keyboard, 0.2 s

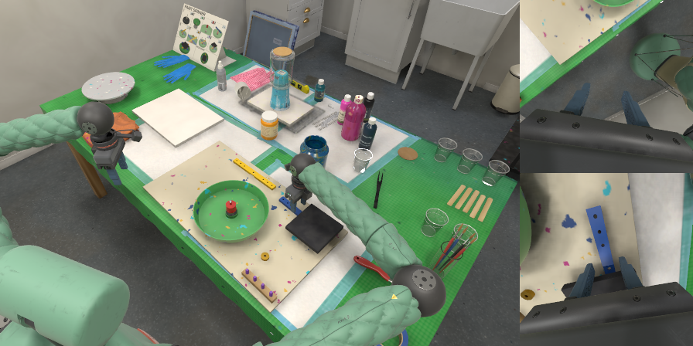R 143 1001 796, 1 100 0, 74 0 67, 45. L -432 744 718, 1 100 0, 0 0 -100, 57. Base. Camera 1061, 0 72 69, 100 0 0

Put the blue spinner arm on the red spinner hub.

R> f12 s1 x8
